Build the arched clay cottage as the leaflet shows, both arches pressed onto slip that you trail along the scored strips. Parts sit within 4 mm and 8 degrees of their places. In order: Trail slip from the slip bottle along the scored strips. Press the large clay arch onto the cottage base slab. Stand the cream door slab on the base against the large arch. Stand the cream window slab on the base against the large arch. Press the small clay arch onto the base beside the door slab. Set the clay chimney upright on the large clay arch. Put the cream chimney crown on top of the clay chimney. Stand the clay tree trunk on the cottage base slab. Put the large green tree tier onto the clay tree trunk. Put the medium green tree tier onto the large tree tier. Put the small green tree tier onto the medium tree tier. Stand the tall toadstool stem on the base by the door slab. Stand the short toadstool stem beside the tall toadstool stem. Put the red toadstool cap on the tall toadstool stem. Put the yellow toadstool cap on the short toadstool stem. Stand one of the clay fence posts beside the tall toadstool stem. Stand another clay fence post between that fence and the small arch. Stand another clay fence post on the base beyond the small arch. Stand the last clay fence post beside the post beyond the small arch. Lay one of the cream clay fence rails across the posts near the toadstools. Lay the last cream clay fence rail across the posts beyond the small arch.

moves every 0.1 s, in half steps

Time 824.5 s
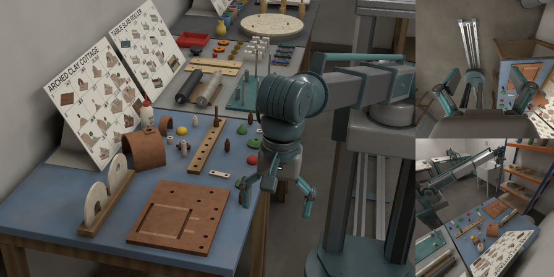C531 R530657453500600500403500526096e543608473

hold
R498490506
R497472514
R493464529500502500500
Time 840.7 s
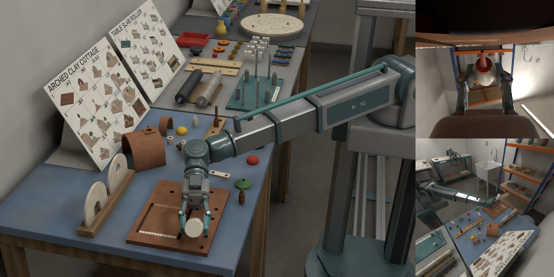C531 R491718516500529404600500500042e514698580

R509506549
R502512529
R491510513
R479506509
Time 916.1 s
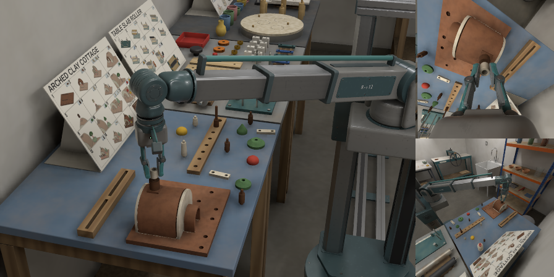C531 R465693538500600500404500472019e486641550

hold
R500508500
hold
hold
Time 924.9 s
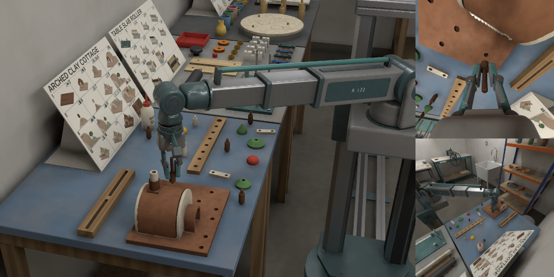C531 R474716569500600500404500472016e497662578

hold
hold
hold
R501506498
R500512494503500499500
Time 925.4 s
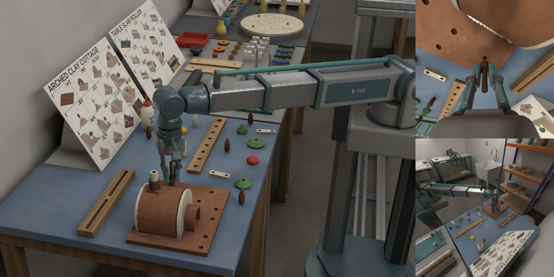C531 R473718569500600500404500472016e497663578

R501516492504500500500
R498514493
R500512496
R499512497
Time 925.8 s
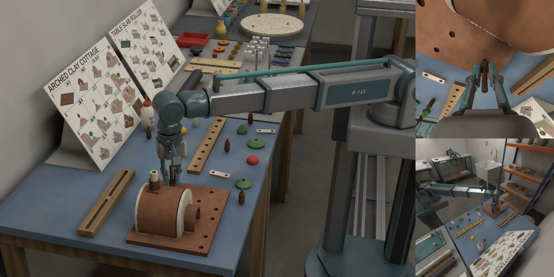C531 R473721568500600502404501472016e496665576

R501512498
R500514500
R500514500
R500512500
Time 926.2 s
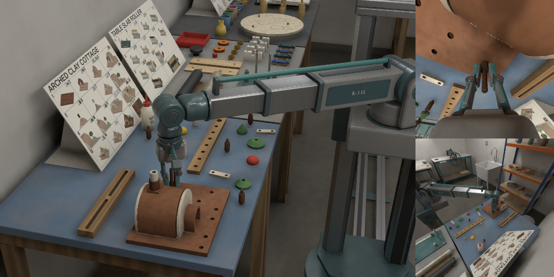C531 R473723567500600502404501472016e496667576

R500508500
hold
hold
R500504500500500500512
hold
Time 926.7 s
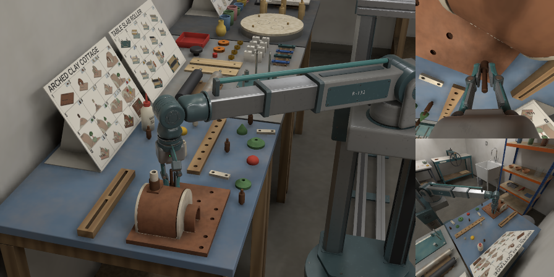C531 R473723567500600502404500472016e496668576

hold
hold
hold
hold
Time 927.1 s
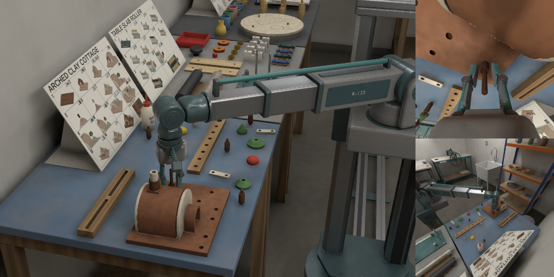C531 R473724567500600502404500472028e496668576

R500474500
R500444500
R500410500
R500394500
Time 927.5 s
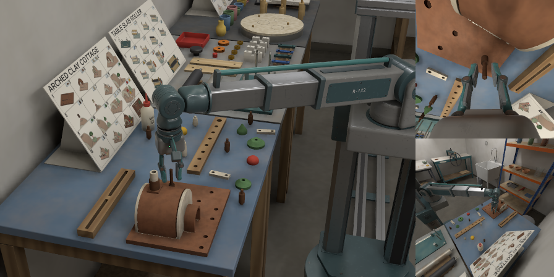C531 R473714567500600502404500472028e496662576

R500398500
R500416500
R500450500
R500476500
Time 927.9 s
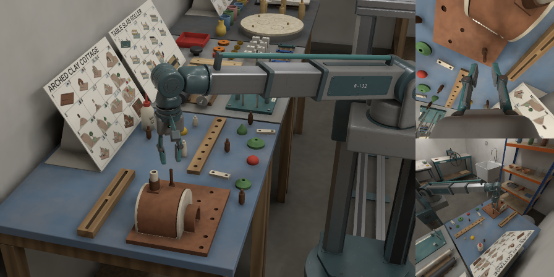C531 R473701567500600502404500472028e496649576

hold
hold
hold
hold
B494500500
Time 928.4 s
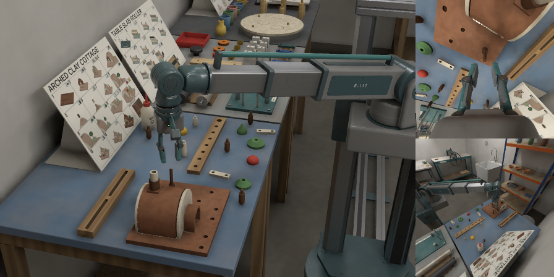C531 R473700567500600502404500472028e496648576

B483500500
B470500500
R500498504500500500500 B458500500
B449500500
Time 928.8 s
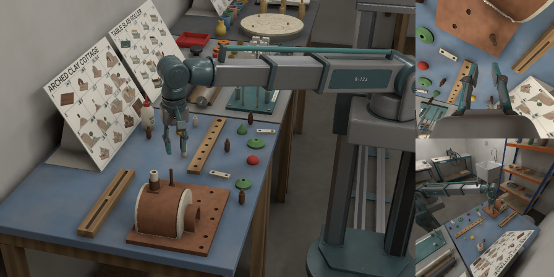C531 R477701581500600502404501472028e499648587

B442499499
B438499499
B436500500
B437500500
